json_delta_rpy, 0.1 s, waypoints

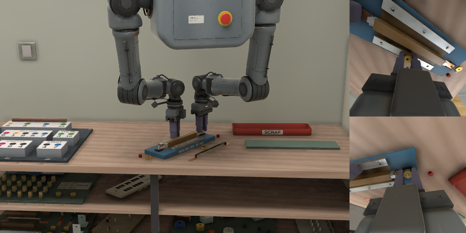R 440 -139 49, 0 0 -100, 57 -82 0, 22. L 389 -5 48, -1 0 -100, -82 57 0, 22. Base. Camera -1661 488 713, 94 -23 -27, -24 -97 -1

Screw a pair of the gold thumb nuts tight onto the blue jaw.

{"right": {"position": {"x": 1.9, "y": -0.5, "z": -2.0}, "rotation": {"roll": 0.5, "pitch": 0.0, "yaw": -25.8}, "grip": 0.00}, "left": {"position": {"x": 3.2, "y": 1.0, "z": -0.5}, "rotation": {"roll": 0.0, "pitch": -0.3, "yaw": -26.1}, "grip": 0.00}, "base": {"forward": 0.4, "left": 0.1, "turn_left": 0.0}}
